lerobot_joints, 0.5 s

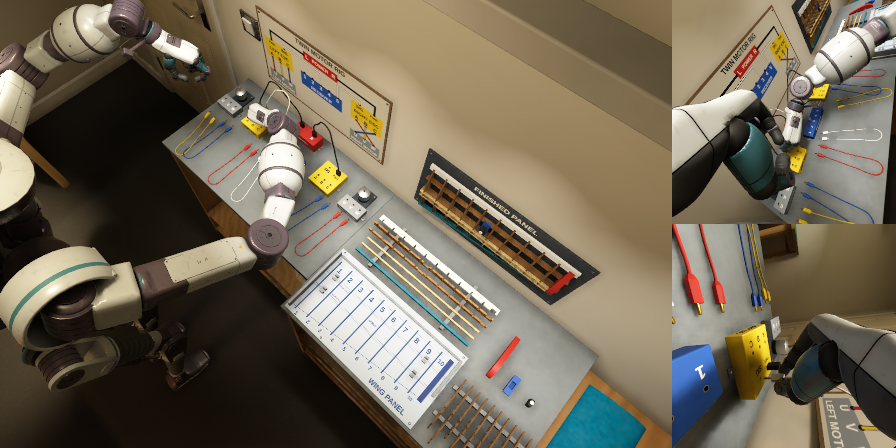R joints 90 18 -78 65 120 -34 -114, 896 154 62, 62 43 -66, -43 89 17, 0, tips 21 45 153, 24 72 155, 9 56 79. L joints 96 57 -52 111 85 -78 5, 692 218 337, 0 0 -100, -72 70 0, 6, tips 24 -39 134, 26 -78 135, 9 -54 92. Torso joints 469. Base. Camera 286 -821 1421, 30 31 -90, 70 -71 -1
{"right_j1.pos": 90.5, "right_j2.pos": 18.3, "right_j3.pos": -77.7, "right_j4.pos": 65.1, "right_j5.pos": 120.2, "right_j6.pos": -34.4, "right_j7.pos": -114.4, "right_grip.pos": 0, "right_thumb_x.pos": 21.5, "right_thumb_y.pos": 44.9, "right_thumb_z.pos": 153.0, "right_index_x.pos": 24.1, "right_index_y.pos": 72.3, "right_index_z.pos": 154.7, "right_middle_x.pos": 8.9, "right_middle_y.pos": 56.0, "right_middle_z.pos": 79.1, "left_j1.pos": 96.2, "left_j2.pos": 57.0, "left_j3.pos": -51.6, "left_j4.pos": 110.6, "left_j5.pos": 85.3, "left_j6.pos": -78.3, "left_j7.pos": 5.3, "left_grip.pos": 5, "left_thumb_x.pos": 23.9, "left_thumb_y.pos": -39.3, "left_thumb_z.pos": 133.5, "left_index_x.pos": 26.2, "left_index_y.pos": -77.6, "left_index_z.pos": 135.1, "left_middle_x.pos": 8.6, "left_middle_y.pos": -54.3, "left_middle_z.pos": 92.4, "t1.pos": 468.8, "forward.pos": 0.0, "left.pos": 0.0, "turn_left.pos": 0.0}

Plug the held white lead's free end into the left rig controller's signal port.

{"right_j1.pos": 89.5, "right_j2.pos": 17.9, "right_j3.pos": -77.1, "right_j4.pos": 64.3, "right_j5.pos": 120.1, "right_j6.pos": -34.6, "right_j7.pos": -115.5, "right_grip.pos": 0, "right_thumb_x.pos": 22.7, "right_thumb_y.pos": 53.8, "right_thumb_z.pos": 150.5, "right_index_x.pos": 25.3, "right_index_y.pos": 62.5, "right_index_z.pos": 151.7, "right_middle_x.pos": 8.9, "right_middle_y.pos": 55.2, "right_middle_z.pos": 79.6, "left_j1.pos": 96.2, "left_j2.pos": 57.0, "left_j3.pos": -51.6, "left_j4.pos": 110.6, "left_j5.pos": 85.3, "left_j6.pos": -78.4, "left_j7.pos": 5.3, "left_grip.pos": 5, "left_thumb_x.pos": 24.4, "left_thumb_y.pos": -38.5, "left_thumb_z.pos": 133.9, "left_index_x.pos": 26.1, "left_index_y.pos": -78.5, "left_index_z.pos": 135.7, "left_middle_x.pos": 8.6, "left_middle_y.pos": -54.2, "left_middle_z.pos": 92.2, "t1.pos": 468.8, "forward.pos": 0.0, "left.pos": -0.1, "turn_left.pos": 0.0}
